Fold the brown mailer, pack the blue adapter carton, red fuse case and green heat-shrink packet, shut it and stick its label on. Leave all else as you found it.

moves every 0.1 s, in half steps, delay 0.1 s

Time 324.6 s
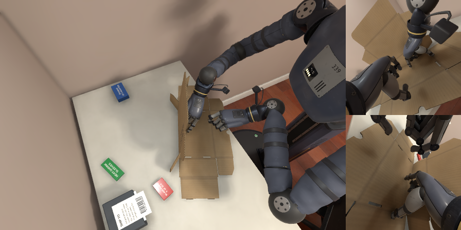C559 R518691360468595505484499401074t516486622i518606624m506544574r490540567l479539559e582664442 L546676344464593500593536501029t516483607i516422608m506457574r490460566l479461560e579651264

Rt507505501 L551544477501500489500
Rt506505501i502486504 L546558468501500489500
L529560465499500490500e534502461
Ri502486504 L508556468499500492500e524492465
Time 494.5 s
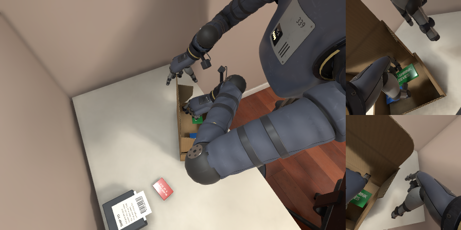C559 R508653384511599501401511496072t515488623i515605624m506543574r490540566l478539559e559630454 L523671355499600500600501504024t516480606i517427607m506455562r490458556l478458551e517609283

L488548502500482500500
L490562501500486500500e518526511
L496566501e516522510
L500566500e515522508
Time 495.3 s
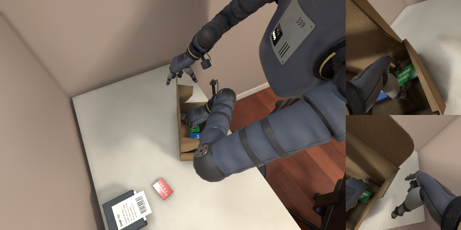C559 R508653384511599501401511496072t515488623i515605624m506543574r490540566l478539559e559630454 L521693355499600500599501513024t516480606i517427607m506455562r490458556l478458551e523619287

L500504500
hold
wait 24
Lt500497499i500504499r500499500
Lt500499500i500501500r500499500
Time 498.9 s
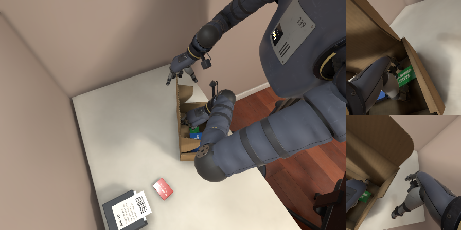C559 R508653384511599501401511496072t515488623i515605624m506543574r490540566l478539559e559630454 L521693356498600500599502513033t515486611i516420613m506456569r490459561l479460555e523618287

L499500498t499505503m500501505r500500502
L499474498t500506503i499494502r500500502l500500503
L501442497t500506502i499495501r500500502e483478493
L506416500t501501500i500500499m500500501r500500502e477470495
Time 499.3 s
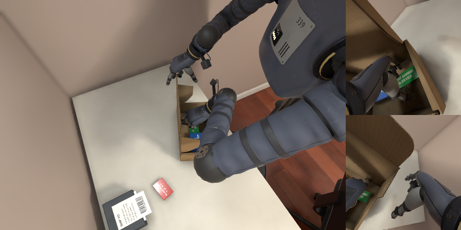C559 R508653384511599501401511496072t515488623i515605624m506543574r490540566l478539559e559630454 L521687355499600500599501513041t514491615i514415616m506457573r490459563l479461559e521616286

L510410499499502498500t501499499r500500502l500500501e477470493
L513414496497508492500t501498499i501502499r500500502e477466489
L518420490496516487500e477460480
L522430482496526480500e477454470
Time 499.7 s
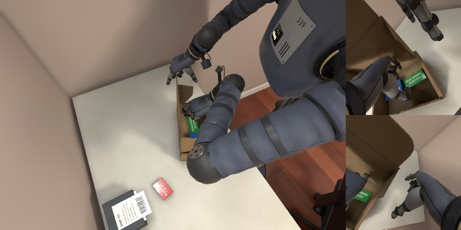C559 R508652384511599500401511496072t515488623i515605624m506543574r490540566l478539559e559630454 L524668354504600499600496507039t515490614i515416615m506456574r490459566l478461560e516609283

L524438477494534475500
L526442477492536471500
L528444476492538469500
L528446476494538468500
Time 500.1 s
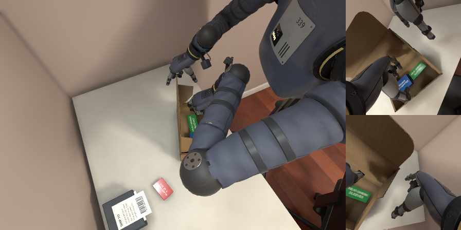C559 R508653384511599501401511496072t515488623i515605624m506543574r490540566l478539559e559630454 L531654349523597490595476481038t515490614i515416615m506456574r490459566l478461560e513598274

L526446477494538470500e490442463
L528446476494538470500
L528446478492538469500
L528446478492538469500
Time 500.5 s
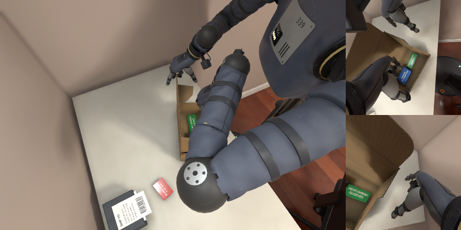C559 R508653384511599501401511496072t515488623i515605624m506543574r490540566l478539559e559630454 L538642343539589476578455457038t515490614i515416615m506456574r490459566l478461560e511586267

L528446478494538468500
L528448478494538468500
L525452473494538470500
L515462461499536471500
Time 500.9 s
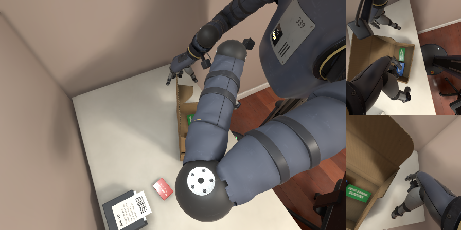C559 R508653384511599501401511496072t515488623i515605624m506543574r490540566l478539559e559630454 L544632338548579462554439442038t515490614i515416615m506456574r490459566l478461560e510580265

L503474446504536473500
L487492429511534475500
L473506412517532475500
L468512403520532477500
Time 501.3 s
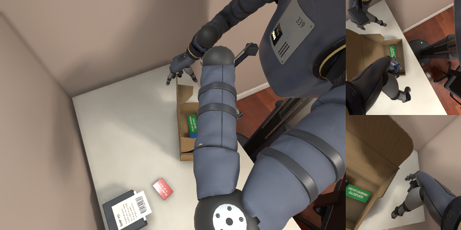C559 R508653384511599500401511496072t515488623i515605624m506543574r490540566l478539559e559630454 L542627322551572452521436426038t515490614i515416615m506456574r490459566l478461560e522578246

L465514402522532478500
L463516403522532478500
L462516403523534480500
L462516403523534480500
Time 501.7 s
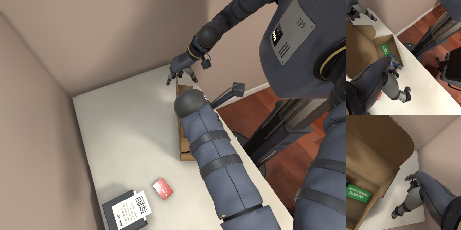C559 R508653384511599500401511496072t515488623i515605624m506543574r490540566l478539559e559630454 L534631300551572453492449414038t515490614i515416615m506456574r490459566l478461560e539577231

L462518405523532480500e533492479
L458526419523532486500
L453536440525534494500
L447550467528534503500
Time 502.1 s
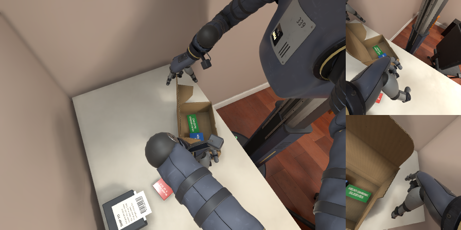C559 R508653384511599501401511496072t515488623i515605624m506543574r490540566l478539559e559630454 L525637282548575454466468412038t515490614i515416615m506456574r490459566l478461560e543578228

L441562488531532511500
L437570500531530517500
L437574506534528520500
L437576506534528520500
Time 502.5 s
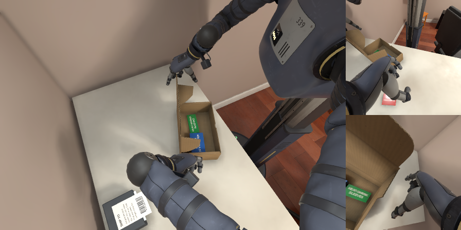C559 R508653384511599501401511496072t515488623i515605624m506543574r490540566l478539559e559630454 L512650281533587463451482415038t515490614i515416615m506456574r490459566l478461560e540582232

L437576506534530520500
L435576507535530522500e476530529
L434576505535530522500
L434576505537528522500
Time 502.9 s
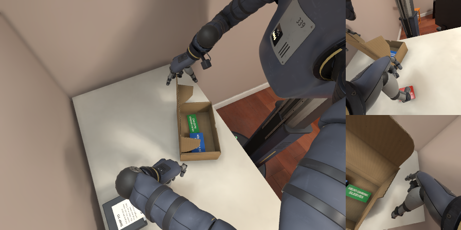C559 R508653384511599501401511496072t515488623i515605624m506543574r490540566l478539559e558630454 L495669283510598486433497426038t515490614i515416615m506456574r490459566l478461560e534592240

L441568505532526519500
L467540502519516513500
L490512501
hold
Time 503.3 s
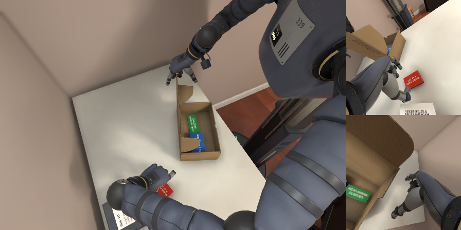C559 R508653384511599501401511496072t515488623i515605624m506543574r490540566l478539559e558630454 L487679285501600501425501434038t515490614i515416615m506456574r490459566l478461560e530598246

hold
hold
hold
hold
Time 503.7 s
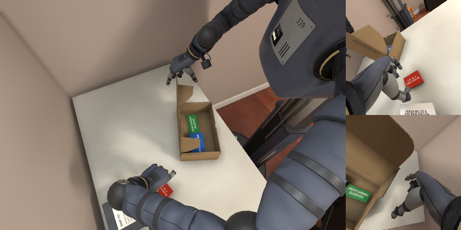C559 R508653384511599501401511496072t515488623i515605624m506543574r490540566l478539559e558630454 L487679285501600501425501434038t515490614i515416615m506456574r490459566l478461560e531598246

hold
hold
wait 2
L500522500
L500544500500502500500
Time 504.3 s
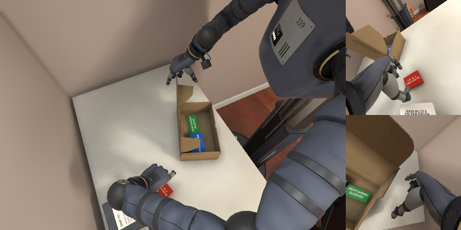C559 R508653384511599501401511496072t515488623i515605624m506543574r490540566l478539559e558630454 L487681285500600501425501434038t515490614i515416615m506456574r490459566l478461560e530598246

L502548499
L500542500
L500540500
L500534500
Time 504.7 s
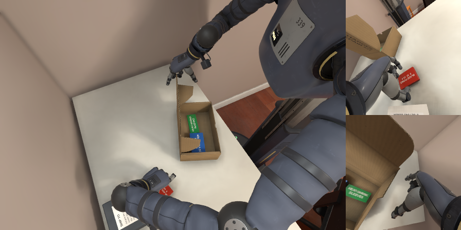C559 R508653384511599501401511496072t515488623i515605624m506543574r490540566l478539559e558630454 L487691284501600501424501435038t515490614i515416615m506456574r490459566l478461560e529604252

L500520500
hold
hold
hold
L503510501t501493493i501508493
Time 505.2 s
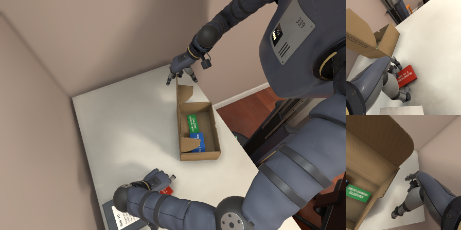C559 R508653384511599501401511496072t515488623i515605624m506543574r490540566l478539559e558630454 L487693284500600501424501435038t515490614i515416615m506456574r490459566l478461560e529605253

L503520501t501488493i501512493
L503518501t501489494i501511494
Lt500499501i500498499
Li500500499m500500499r500500499l501500499
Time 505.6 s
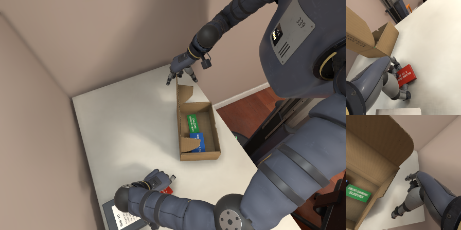C559 R508653384511599500401511496072t515488623i515605624m506543574r490540566l478539559e558630454 L487695285500600501424501435028t516483607i516424608m506456574r490459566l478461560e529606254

Lt500498501i501503499m500500497r500500497l501500497
hold
Lt500495498i501507498m500500497r500500497l501500497
Lm500500497r500500497l501500497
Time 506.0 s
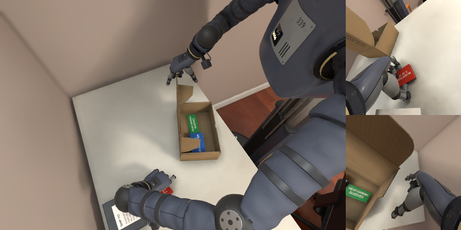C559 R508653384511599501401511496072t515488623i515605624m506543574r490540566l478539559e558630454 L487695285500600501424500435028t516483607i517424608m506456571r490460563l479461557e529606254

Lm500500497
Lt501495499m500500497r500500497l500500498
Lm500500497l500500498
Lm500500497r500499497l500500498
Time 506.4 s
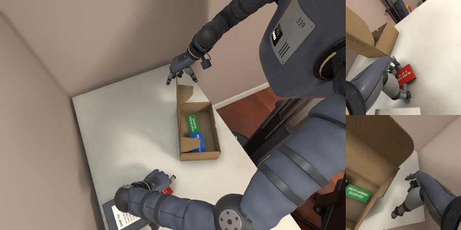C559 R508653384511599501401511496072t515488623i515605624m506543574r490540566l478539559e558630454 L487695285500600501424501435027t516482606i516424607m506456567r490460559l479461554e529606254

L502496499
L506470500m500500497l500499499e503478478
L515448501500498500500m500499498r499499499
L534444506500496500500
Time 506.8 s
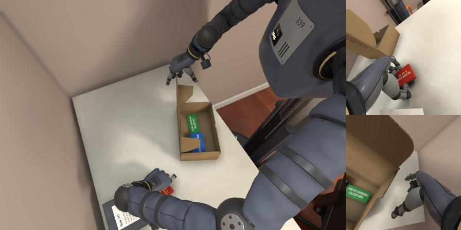C559 R508653384511599500401511496072t515488623i515605624m506543574r490540566l478539559e559630454 L489690285500600501424501435027t517482607i516424607m506456564r490459557l479460552e530602249

L556452509500494500500
L575460511502494499500i501506499m500499499r500499499l500499499
L590468512502492499500
L597470514502490499500e561468444
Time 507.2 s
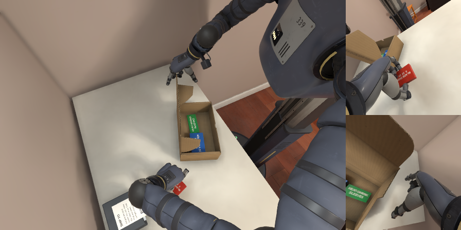C559 R508653384511599500401511496072t515488623i515605624m506543574r490540566l478539559e559630454 L502681287500600501427500432028t517482607i516424607m506455563r490458556l478459551e538598239

L597470514502490499500e559462449
L597470514502492499500
L595472519502490499500
L587472528502486499500
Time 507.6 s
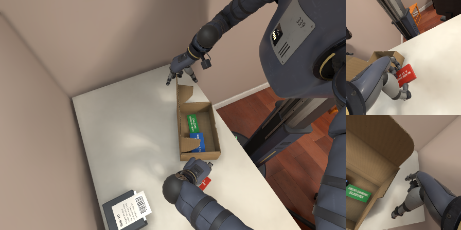C559 R508653384511599501401511496072t515488623i515605624m506543574r490540566l478539559e559630454 L525674291499600501433500426028t517482607i516424608m506455562r490458556l478459551e555589226

L576472538502480499500
L557476557502472499500
L542480575501464497500
L529480587501458497500
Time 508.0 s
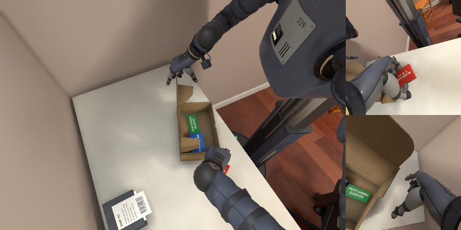C559 R508653384511599501401511496072t515488623i515605624m506543574r490540566l478539559e559630454 L539669303499600502450501414028t517482607i516424608m506455562r490458556l478459551e561586223

L523482596502454499500
L522482598500454500500
L521482594500454500500
L513484584502452499500
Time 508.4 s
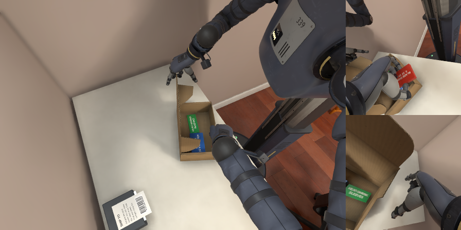C559 R508653384511599501401511496072t515488623i515605624m506543574r490540566l478539559e559630454 L543665321499600501477501403028t517482607i516424608m506455562r490458556l478459551e559591226

L503490566502452499500
L489498542502452499500
L478506522500452500500
L472512509500452500500
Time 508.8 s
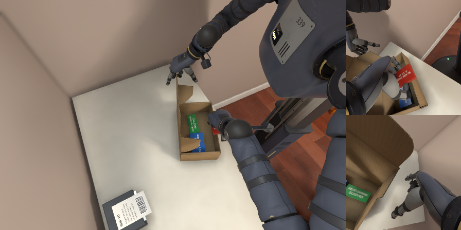C559 R508653384511599501401511496072t515488623i515605624m506543574r490540566l478539559e559630454 L542664334499600502518502402028t517482607i516424608m506455562r490458556l478459551e560605232

L466514501500452500500
L466516499500452500500
L466516499500452500500t499496499l500499500
L466514499498452501500e521534520
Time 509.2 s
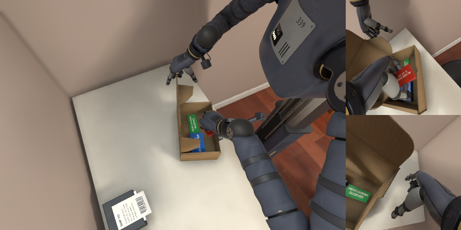C559 R508653384511599501401511496072t515488623i515605624m506543574r490540566l478539559e559630454 L534667334499600502552502414028t517482607i516424608m506455562r490458556l478459551e566612235

L466514499498452501500e518536523
L466514501500454500500
L471512501500460500500
L485508501498476501500
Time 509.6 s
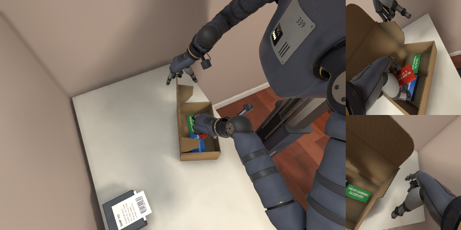C559 R508653384511599501401511496072t515488623i515605624m506543574r490540566l478539559e559630454 L527670334499600502577502437028t516482607i516424608m506455562r490457556l478458551e570620240

hold
L499500498
hold
hold
hold
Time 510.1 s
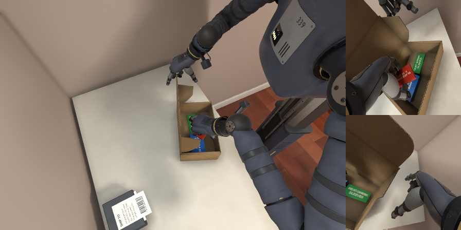C559 R508653384511599501401511496072t515488623i515605624m506543574r490540566l478539559e559630454 L527671334499600501579501439028t516482607i516424608m506455562r490457556l478458551e571621241

hold
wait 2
L494524502
L488550502
L492564501
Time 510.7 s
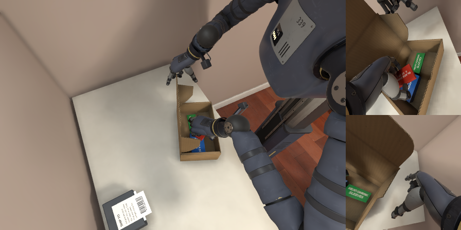C559 R508653384511599501401511496072t515488623i515605624m506543574r490540566l478539559e559630454 L525676334499600500579501439028t516482607i516424608m506455562r490457556l478458551e571622242

L498564501
L502550499
L502532499
hold
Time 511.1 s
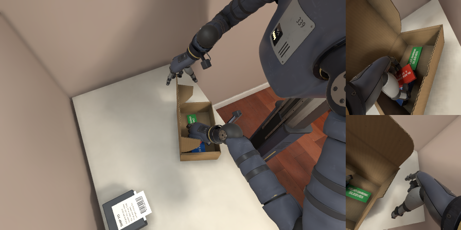C559 R508653384511599501401511496072t515488623i515605624m506543574r490540566l478539559e559630454 L525687334499600501579501439028t516482607i516424608m506455562r490457556l478458551e573624244

L500504500
hold
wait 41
Lt501496499
hold
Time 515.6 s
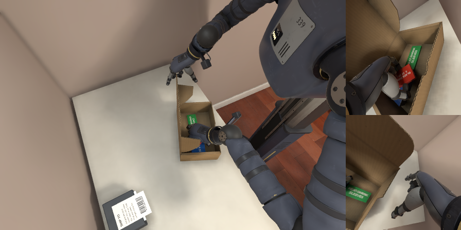C559 R508653384511599501401511496072t515488623i515605624m506543574r490540566l478539559e559630454 L525688334499600501579501439028t516482607i516424608m506455562r490457556l478458551e573624245

hold
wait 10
Lt500497499i500505499
Lt500499500i500502500
Lt500501500i500499500
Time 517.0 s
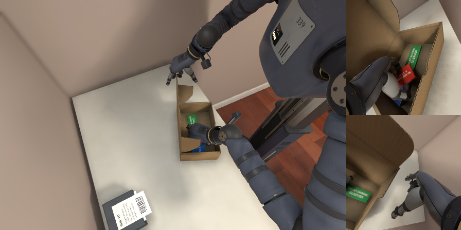C559 R508653384511599501401511496072t515488623i515605624m506543574r490540566l478539559e559630454 L525688334499600501579501439028t517482607i516423608m506455562r490457556l478458551e573624245

Lt499502500i500498500
Lt499503502i499497502
Lt499505504i499496505
Lt499508511i499490515m500501505r500500503l501502502
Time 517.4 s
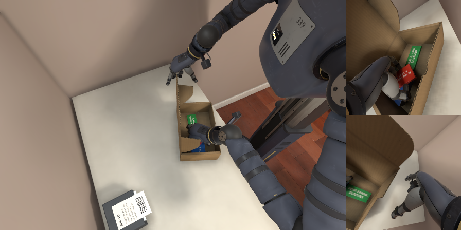C559 R508653384511599501401511496072t515488623i515605624m506543574r490540566l478539559e559630454 L525688334499600501579501439032t516485608i516420609m506455562r490457556l478458551e573624245

Lt499518516i499481516m500501506r500501504l500501503
Lt498525511i500476510m500500506r500502507l500501504
Lt501522503i502475503m500500506l500501503
Lt500509499i503483497m500501505r500499503l501502504
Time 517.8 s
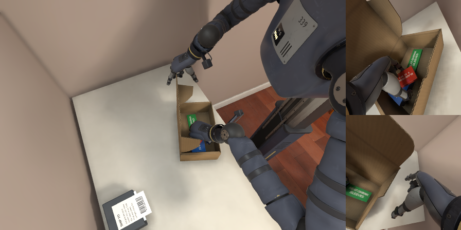C559 R509652384510599501401511496072t515488623i515605624m506543574r490540566l478539559e559630454 L526686334497600502579503439062t514506624i515404626m506455569r490459562l478459555e574624244

Lt500503499i501494498m500501504r500500502l501501504
Lt500501500i499497499r500500502l501501503
Ll500500502
Lr500501501
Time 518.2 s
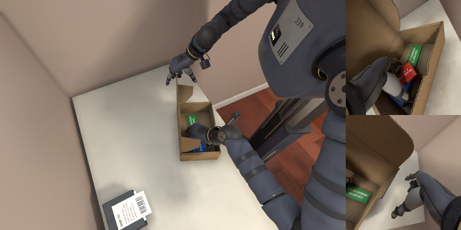C559 R508653384511599501401511496072t515488623i515605624m506543574r490540566l478539559e559630454 L525688334499600501579501439072t515513623i516394624m506456574r490459565l479461559e573624245

hold
hold
hold
hold
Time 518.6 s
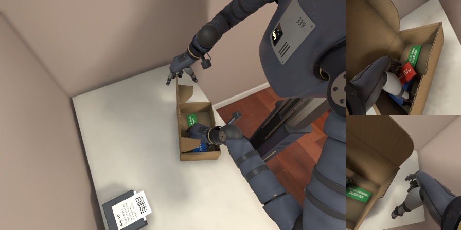C559 R508653384511599501401511496072t515488623i515605624m506543574r490540566l478539559e559630454 L525688334499600501579501439072t515513623i516395624m506456574r490460566l478461560e573624245

hold
L502496499
L500474500
L503448501
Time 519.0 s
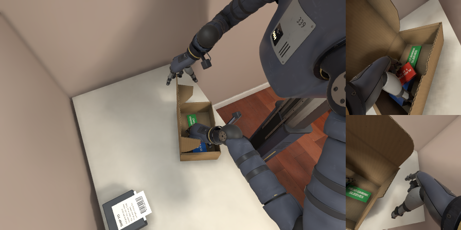C559 R508653384511599501401511496072t515488623i515605624m506543574r490540566l478539559e559630454 L525687334499600501579501439072t515513623i516395624m506456574r490460566l478461560e573624244

L504434505500502500500e481486487
L507434508499504498500
L506438523497508497500
L503442541496514495500
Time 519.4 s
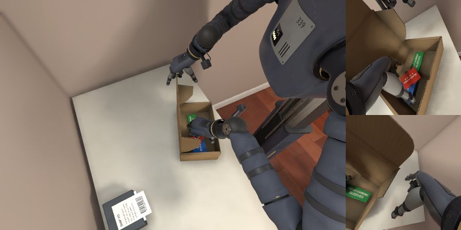C559 R508653384511599501401511496072t515488623i515605624m506543574r490540566l478539559e559630454 L526673335499600500578501438072t515513623i516395624m506456574r490460566l478461560e568622243

L500450557494520494500
L498460564493522492500
L499478542496514495500
L501492515
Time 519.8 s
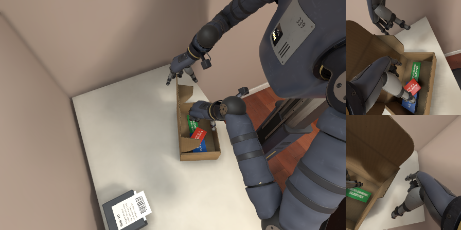C559 R508653384511599501401511496072t515488623i515605624m506543574r490540566l478539559e559630454 L526663347504600496569495427072t515513623i516395624m506456574r490460566l478461560e557627254

hold
L501500497500500500500
hold
hold
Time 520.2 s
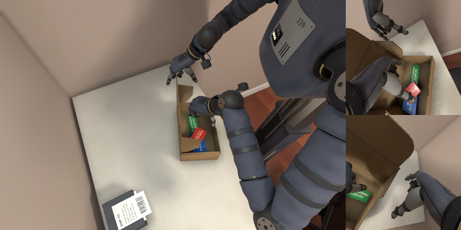C559 R508652384511599501401511496072t515488623i515605624m506543574r490540566l478539559e559630454 L527663348504600496568494427072t515513623i516395624m506456574r490460566l478461560e557627254

B496500500
B484500500
B468500500
B456500501
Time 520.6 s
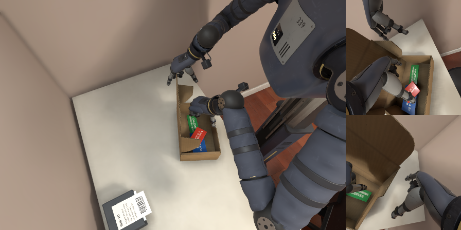C559 R509653384512599500401512497072t515488623i515605624m506543574r490540566l478539559e562630454 L528663348505600495568494427072t515513623i516395624m506456574r490460566l478461560e560627254

B453500501
B458500500
B471500500
B487500500
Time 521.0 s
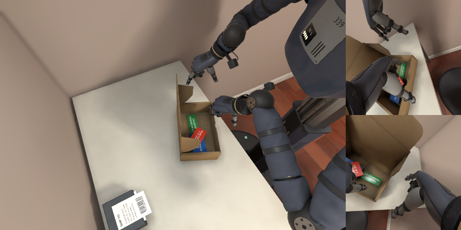C559 R531652384510599501401510497072t515488623i515605624m506543574r490540566l478539559e581630454 L550662348503600496568495427072t515513623i516395624m506456574r490460566l478461560e579627254

hold
hold
hold
hold
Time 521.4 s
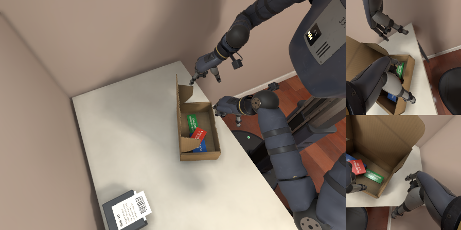C559 R532653384511599501401511497072t515488623i515605624m506543574r490540566l478539559e584630454 L551663348504600496568494427072t515513623i516395624m506456574r490460566l478461560e582627254

hold
hold
hold
hold
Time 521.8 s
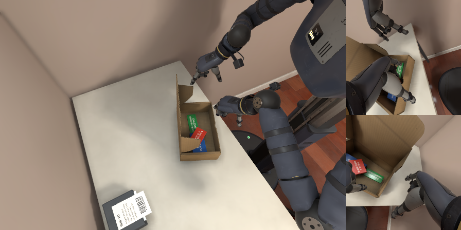C559 R533652384511599501401511497072t515488623i515605624m506543574r490540566l478539559e584630454 L552663348504600496568494427072t515513623i516395624m506456574r490460566l478461560e582627254

hold
hold
hold
hold
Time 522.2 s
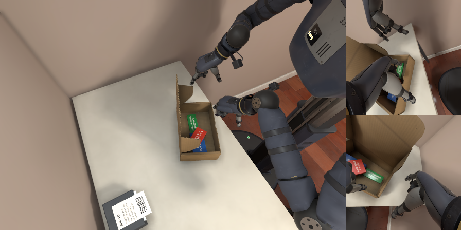C559 R533653384511599501401511497072t515488623i515605624m506543574r490540566l478539559e584630454 L552663348504600496568494427072t515513623i516395624m506456574r490460566l478461560e582627254

hold
hold
hold
hold
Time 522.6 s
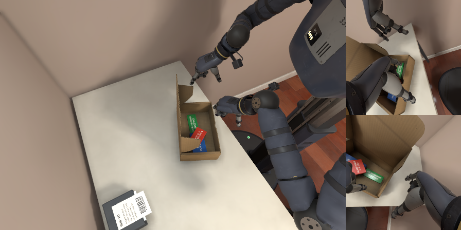C559 R533653384511599501401511497072t515488623i515605624m506543574r490540566l478539559e584630454 L552663348504600496568494427072t515513623i516395624m506456574r490460566l478461560e582627254

R472468505499492503500 L492496458501488491500t500490502i500510502
R444436508497482505500 L482492415501478483500
R431424508496478508500 L477490398500474481500i499507501
R432426506496480508500 L477490398502474480500t500497501i500504501l501500499
